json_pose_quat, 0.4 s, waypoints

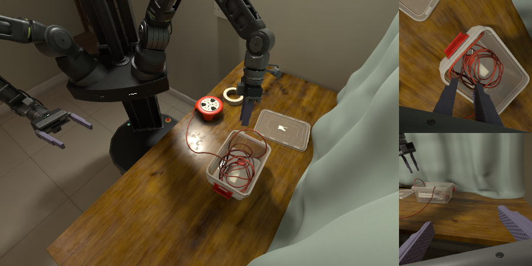R 409 -127 158, 57 81 -12, 81 -54 23, 110. L 464 496 201, 29 -9 -95, 94 -17 31, 28. Camera 895 267 742, -59 9 -80, 15 99 0
{"right": {"position": [0.409, -0.127, 0.158], "rotation": [0.235, -0.618, -0.421, -0.621], "gripper": 0.110}, "left": {"position": [0.464, 0.496, 0.201], "rotation": [0.130, 0.760, 0.632, 0.086], "gripper": 0.028}}

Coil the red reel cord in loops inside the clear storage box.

{"right": {"position": [0.410, -0.126, 0.158], "rotation": [0.235, -0.618, -0.420, -0.621]}, "left": {"position": [0.464, 0.551, 0.167], "rotation": [0.214, 0.873, 0.418, 0.136]}}
